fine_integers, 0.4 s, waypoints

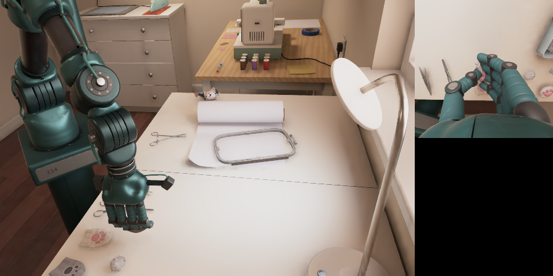R 568 69 68, 3 -2 -100, 78 -62 4, 0, tips 0 -12 144, 35 -4 145, 12 2 147, -12 4 147, -35 -4 145. Camera 1150 -55 634, -73 43 -53, 54 84 -7
56785,6875,6753,28017,13468,298,0,0,-1204,14383,3455,-380,14496,1152,244,14741,-1152,404,14703,-3455,-409,14481

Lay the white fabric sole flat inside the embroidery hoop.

52299,20722,9538,25922,16337,3955,0,0,-251,13946,3454,-385,14491,1151,-459,14440,-1152,-6,14525,-3454,-428,14477
